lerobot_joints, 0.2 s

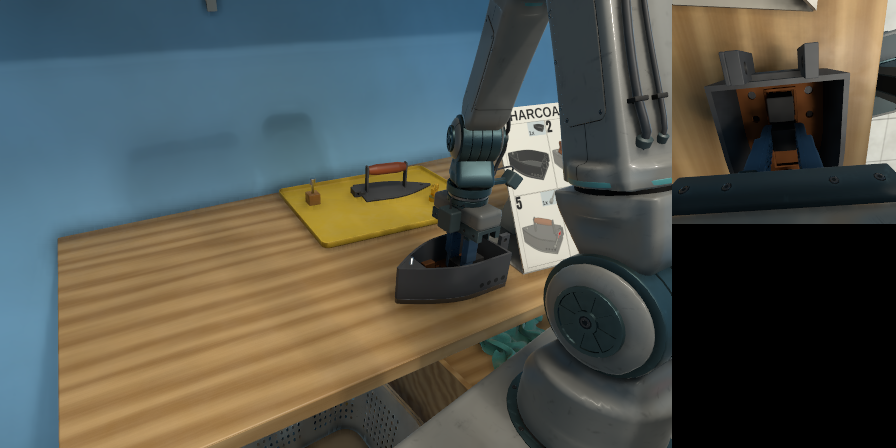R joints 9 16 -20 137 12 28 62, 353 -150 37, -1 0 -100, -98 18 1, 24. Torso joints 468. Base. Camera -49 436 467, 70 -55 -46, -62 -79 0
{"j1.pos": 8.8, "j2.pos": 16.5, "j3.pos": -20.0, "j4.pos": 137.4, "j5.pos": 11.6, "j6.pos": 28.2, "j7.pos": 61.8, "grip.pos": 22, "t1.pos": 468.4, "forward.pos": 0.0, "left.pos": 0.0, "turn_left.pos": 0.0}

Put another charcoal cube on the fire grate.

{"j1.pos": 9.1, "j2.pos": 16.3, "j3.pos": -19.8, "j4.pos": 137.7, "j5.pos": 12.0, "j6.pos": 27.5, "j7.pos": 61.3, "grip.pos": 33, "t1.pos": 468.4, "forward.pos": 0.0, "left.pos": 0.0, "turn_left.pos": 0.0}
